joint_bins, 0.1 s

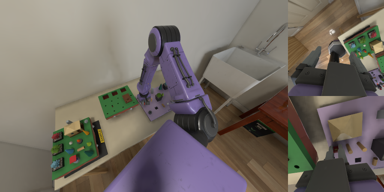R joints 127 21 -8 111 -18 -16 21, 410 -363 37, 0 0 -100, -29 -96 0, 17. L joints 153 85 46 117 54 132 -167, 400 390 342, 0 0 -100, 50 -87 0, 94. Torso joints 830. Base. Head -45 53. Camera 102 -53 718, 42 -43 -80, -71 -70 0

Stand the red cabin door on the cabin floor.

132 128 127 130 129 126 128 0 128 128 128 128 128 128 128 255 128 128 128 128 128 128
